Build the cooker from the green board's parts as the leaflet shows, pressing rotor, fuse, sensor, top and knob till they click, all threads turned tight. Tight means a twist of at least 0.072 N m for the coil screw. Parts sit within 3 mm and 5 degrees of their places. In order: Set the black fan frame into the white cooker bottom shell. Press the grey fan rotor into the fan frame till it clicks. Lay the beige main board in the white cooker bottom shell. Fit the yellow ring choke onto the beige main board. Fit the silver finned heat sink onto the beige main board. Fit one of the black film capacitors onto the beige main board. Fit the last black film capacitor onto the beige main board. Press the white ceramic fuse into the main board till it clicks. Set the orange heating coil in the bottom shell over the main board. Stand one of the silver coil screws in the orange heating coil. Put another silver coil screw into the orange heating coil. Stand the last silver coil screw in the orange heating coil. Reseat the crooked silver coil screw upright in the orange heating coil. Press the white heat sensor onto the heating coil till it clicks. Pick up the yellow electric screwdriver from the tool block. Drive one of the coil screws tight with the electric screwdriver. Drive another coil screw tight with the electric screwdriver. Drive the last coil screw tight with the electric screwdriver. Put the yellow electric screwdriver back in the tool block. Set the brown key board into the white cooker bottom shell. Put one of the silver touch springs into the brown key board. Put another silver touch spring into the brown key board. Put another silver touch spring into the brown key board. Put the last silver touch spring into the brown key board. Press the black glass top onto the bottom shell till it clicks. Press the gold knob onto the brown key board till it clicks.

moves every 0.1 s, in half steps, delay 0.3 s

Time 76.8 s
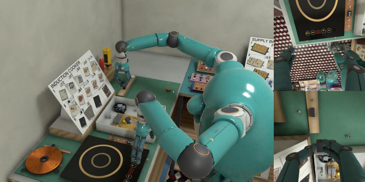C534 R479715589500600500595500469011t500487645i512514646m488515646e553649602 L508696439500600500548500587126t500575645i512426647m488426647e538640371

R510498392499500498500
R511498394
R513498393498500497500
R511498394
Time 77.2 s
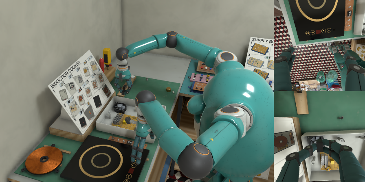C534 R481715566501600500595499468011t500487645i512514646m488515646e549647597 L508696439500600500548500587126t500575645i512426647m488426647e538640371

R511498394
R511498394497500499500
R510500395
R509512409499500498500
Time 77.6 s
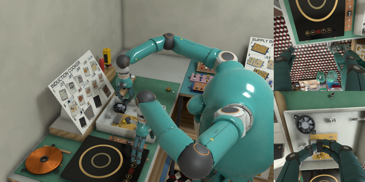C534 R484715543503600499595497468011t500487645i512514646m488515646e543647588 L508696439500600500548500587126t500575645i512426647m488426647e538640371

R508526429
R504544457e487516468
R501558483
R501562497
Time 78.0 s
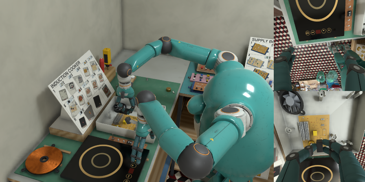C534 R487715521503600499595496468011t500487645i512514646m488515646e537647575 L508696439500600500548500587126t500575645i512426647m488426647e538640371

R500558500
R500540500
R500522500
R500510500
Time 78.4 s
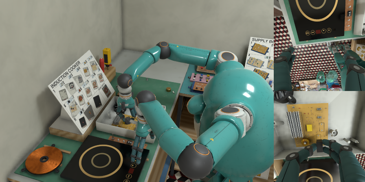C534 R487727515504600499595496468011t500487645i512514646m488515646e535652571 L508696439500600500548500587126t500575645i512426647m488426647e538640371

R500506500
hold
hold
hold
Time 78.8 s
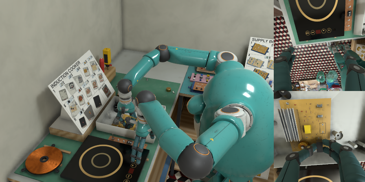C534 R487732515503600498595496468011t500487645i512514646m488515646e535656570 L508696439500600500548500587126t500575645i512426647m488426647e538640371

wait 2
R501500502502500499500
R499500503506500499500
R498502501506498499500
R498506501
R498510501
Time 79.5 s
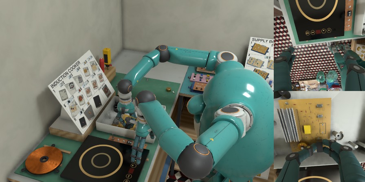C534 R487733515504600499595496468011t500487645i512514646m488515646e534656570 L508696439500600500548500587126t500575645i512426647m488426647e538640371

R500510500
R500510500
R500510500
R500510500
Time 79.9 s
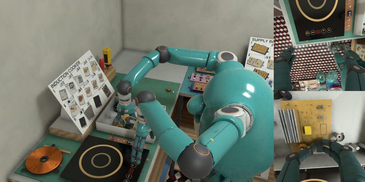C534 R487734516504600502595496469011t500487645i512514646m488515646e534656568 L508696439500600500548500587126t500575645i512426647m488426647e538640371

R500500500
hold
hold
Rt500513494i500487495m500488495
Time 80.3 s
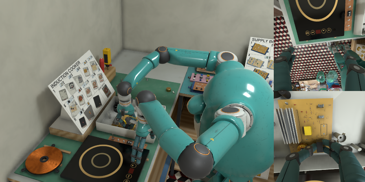C534 R487735516504600501595497469010t500487644i512514646m488515646e534657568 L508696439500600500549500587126t500575645i512426647m488426647e538640371

hold
hold
R500500500
R500498500
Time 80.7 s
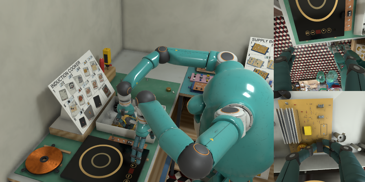C534 R487735516504600502595497469010t500487645i512514646m488514646e534657568 L508696439500600500548500587126t500575645i512426647m488426647e538640371

R500496500
R501496497502502499500
R501500497
R499508498
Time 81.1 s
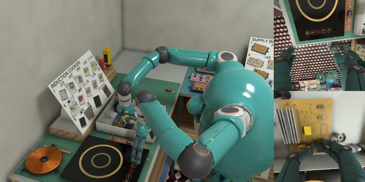C534 R487735516504600502595497469010t500486645i512514646m488514646e534657568 L508696439500600500548500587126t500575645i512426647m488426647e538640371

R498512501
R500512500
R500508500
R500504500
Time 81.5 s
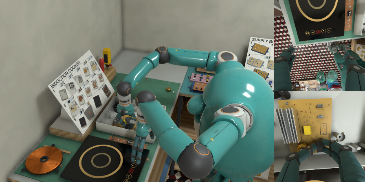C534 R487735515505600502595496468010t500486645i512514646m488514646e534657568 L508696439500600500548500587126t500575645i512426647m488426647e538640371

R500504500
hold
hold
R500500500
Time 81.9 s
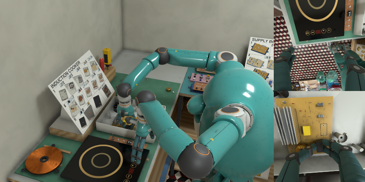C534 R487737515505600502595496468010t500487644i512514646m488514646e534658567 L508696439500600500548500587126t500575645i512426647m488426647e538640371

hold
hold
hold
R500500500
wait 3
Rt500510496i500490496m500491497
Rt500503499i500497499m500497499
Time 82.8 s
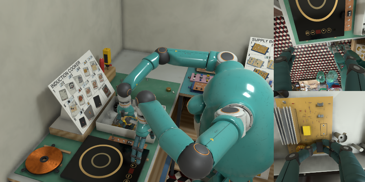C534 R487736515505600502595496468010t500486645i512514646m488514646e534658567 L508696439500600500548500587126t500575645i512426647m488426647e538640371

Rt500499500i500501500m500501500
Rt500498500i500502500m500502500
Rt500497500i500503500m500503500
Rt500496500i500504500m500504500
Rt500493500i500506500m500507500
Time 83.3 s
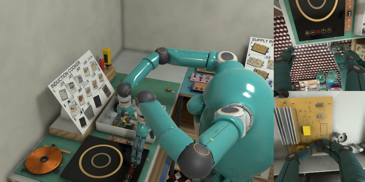C534 R487736515505600502595496468013t500485645i512515646m488515646e534658567 L508696439500600500548500587126t500575645i512426647m488426647e538640371

Rm500505500
Ri500505500
hold
R500496500t500499501i500504501m500501501
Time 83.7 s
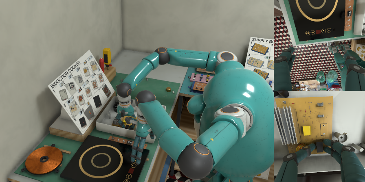C534 R487736515505600502595496468023t500479645i512519646m488520646e534658567 L508696439500600500548500587126t500575645i512426647m488426647e538640371

R500470500i500504501
R500438504
R500416523i500501500
R499414548i500499500
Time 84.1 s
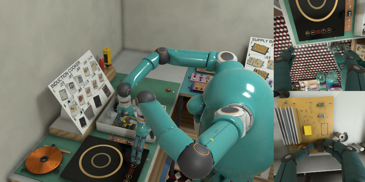C534 R487736515505600502595496468029t500476645i512523647m488523646e534658567 L508696439500600500548500587126t500575645i512426647m488426647e538640371

R494442581499500503500
R494478610
R492502626
R492510626500500500500
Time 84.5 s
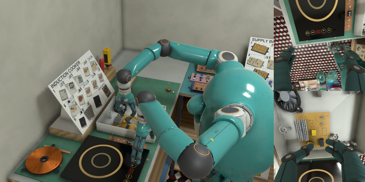C534 R486718522504600502595497468030t500476646i512524647m488523647e536649573 L508696439500600500548500587126t500575645i512426647m488426647e538640371

R492512623499500503500
R492512623
R492512626
R492514626
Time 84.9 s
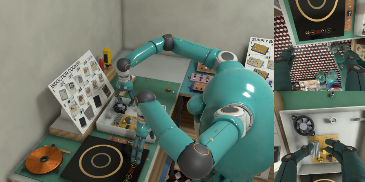C534 R484719552503600501595498468030t500476646i512523647m488523647e545648592 L508696439500600500548500587126t500575645i512426647m488426647e538640371

R491512626501500502500
R492512626499500503500
R492512626499500503500
R491512621
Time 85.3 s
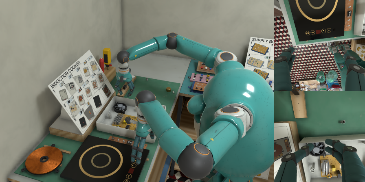C534 R483721575502600501595498468030t500476646i512523647m488523647e550650600 L508696439500600500548500587126t500575645i512426647m488426647e538640371

R492514611501500502500
R494518596
R495520560
R498522527
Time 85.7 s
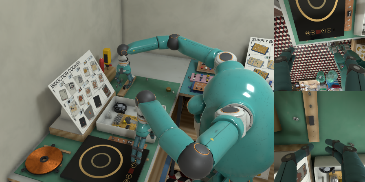C534 R480724602501600500595499468030t500476646i512523647m488523647e555654605 L508696439500600500548500587126t500575645i512426647m488426647e538640371

R498514508
R499506503501500502500
hold
R500502500
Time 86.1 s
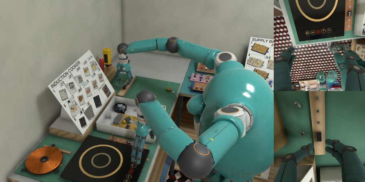C534 R480728613501600500595499468030t500476646i512523647m488523647e554658604 L508696439500600500548500587126t500575645i512426647m488426647e538640371

hold
hold
R500500500
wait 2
R503512512
R508524524
R507530519
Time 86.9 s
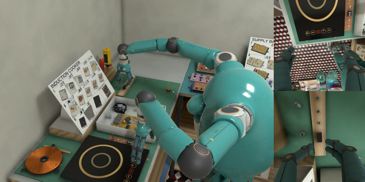C534 R480729613500600500595500468030t500476646i512523647m488523647e554659605 L508696439500600500548500587126t500575645i512426647m488426647e538640371

R503524508
R501522502
R500520500
hold
